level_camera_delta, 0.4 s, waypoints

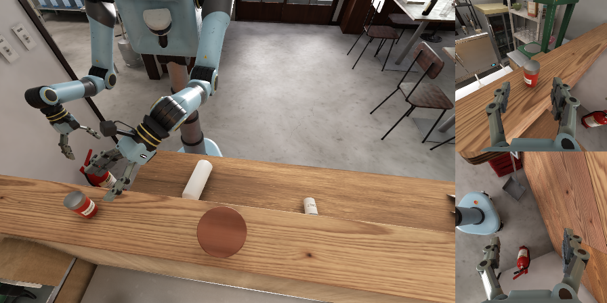R -585 659 528, 20 96 -20, -47 -8 -88, 104. L -303 433 236, -69 42 -59, -65 0 76, 76. Camera 1680, -1 79 61, 100 1 0

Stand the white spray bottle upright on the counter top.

R500500500 L515504518506496490528
